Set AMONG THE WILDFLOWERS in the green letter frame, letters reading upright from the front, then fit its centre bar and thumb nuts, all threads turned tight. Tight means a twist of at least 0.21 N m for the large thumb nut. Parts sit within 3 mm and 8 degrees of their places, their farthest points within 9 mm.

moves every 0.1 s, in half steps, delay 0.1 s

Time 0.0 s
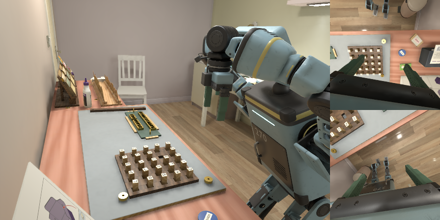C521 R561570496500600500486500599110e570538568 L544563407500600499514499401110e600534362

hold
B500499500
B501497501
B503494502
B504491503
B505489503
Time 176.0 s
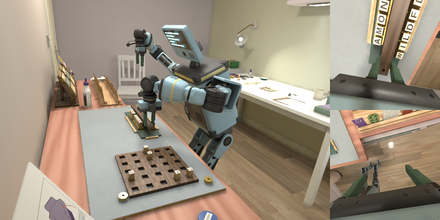C521 R458570663500600500462500592110e487551724 L488619502500600499592501538028e560574476

L499506501
L499508499
L499508499
L500508500
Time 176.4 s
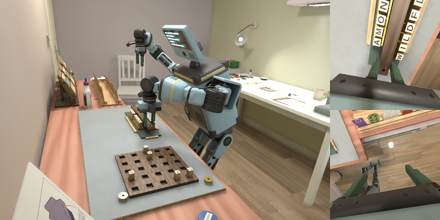C521 R458570663500600500462500592110e487551724 L488620503500600499592501538028e559574476

L501510501
L501510499
L501510499
L500510500
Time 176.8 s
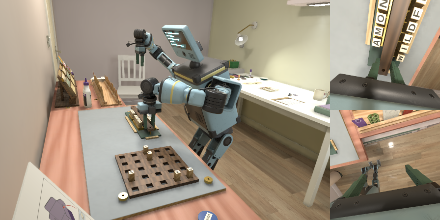C521 R458570663500600500462500592110e487551724 L488622503500600499592501538028e560575476

L499510501
L499508501
L500508500
L501510499
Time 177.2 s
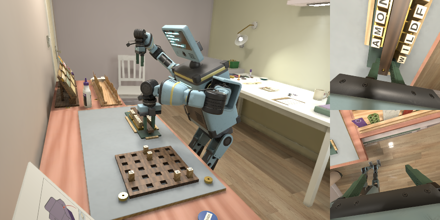C521 R458570663500600500462500592110e487551724 L488624503500600499592501538028e560576476

L501510499
L501510499
L501512499
L500512497
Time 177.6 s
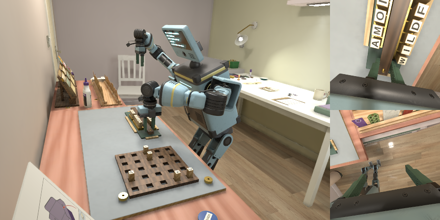C521 R458570663500600500462500592110e487551724 L488626503499600501592501538028e560577476

L500512497
L500510500
hold
L500500500499500499500
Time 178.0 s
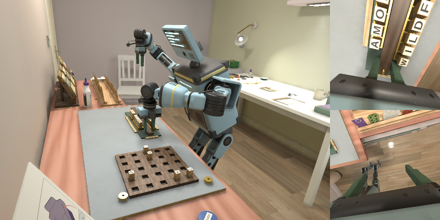C521 R458570663500600500462500592110e487551724 L488628503499600500592501538028e560578476

hold
hold
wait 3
L500500500496502499500
L501500499
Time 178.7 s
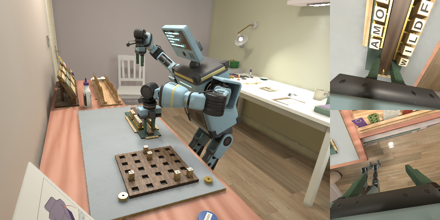C521 R458570663500600500462500593110e487551724 L488628503499600501592501538028e560578476

hold
L500500500499500499500
hold
hold
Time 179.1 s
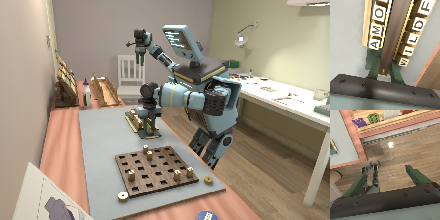C521 R458570663500600500462500593110e487551724 L488628502500600498593501538028e559577476

L500500500500498500500
L500500500500496500500
hold
L500500500499498499500
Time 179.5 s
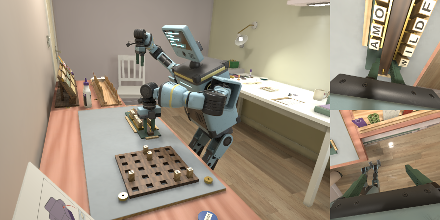C521 R458570663500600500462500592110e487551724 L488628502501600498592500538028e559577476

hold
L499500499497500500500
hold
L500502500
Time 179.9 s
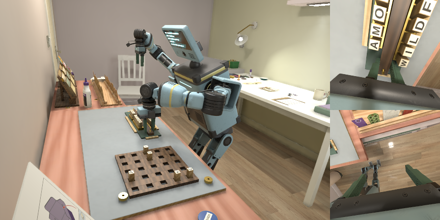C521 R458570663500600500462500592110e487551724 L488628502501600497592500538028e559577476

hold
L500500500499500499500
L500500500
hold
hold
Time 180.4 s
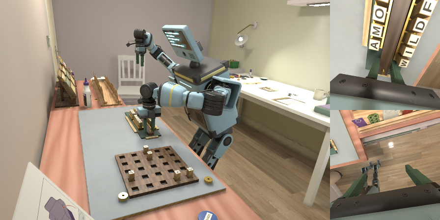C521 R458570663500600500462500592110e487551724 L488628502501600496592500538028e559577476

L500502500499500499514
hold
hold
hold
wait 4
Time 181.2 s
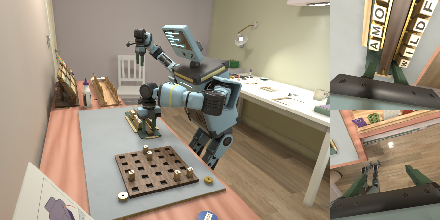C521 R458570663500600500462500593110e487551724 L488628502502600496592500538042e558577476

L501488499
L503468497
L510458484499496501500
L525464460500490500500
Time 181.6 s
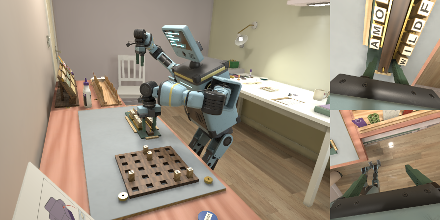C521 R458570663500600500462500593110e487551724 L489625502502600496592500538042e559576476

L540478441500480500500
L545492432500470500500
L544496434500464500500
L544498434500462500500
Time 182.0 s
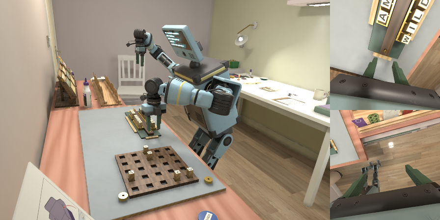C521 R458570663500600500462500592110e487551724 L496620491502600496586501551042e568576474

L544498434499462501500e555502490
L544500434499462501500
L545498435501462501500
L544498434501464501500
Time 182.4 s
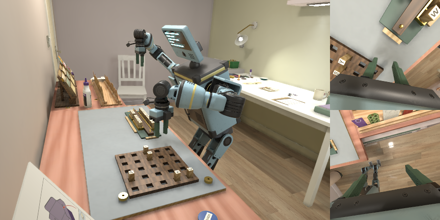C521 R458570663500600500462500593110e487552724 L506619476502600496567501574042e580577471

L545500432500462500500
L544500434499462499500
L544498434500462500503
L544498434499462501500
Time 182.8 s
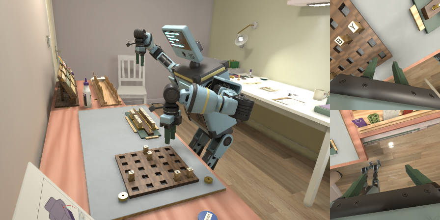C521 R458570663500600500462500592110e487552724 L515619462502600497544501590042e589580471

L545500432499462501500
L544500434500462500500
L544498434500462500500
L544498434499464501500e521498501
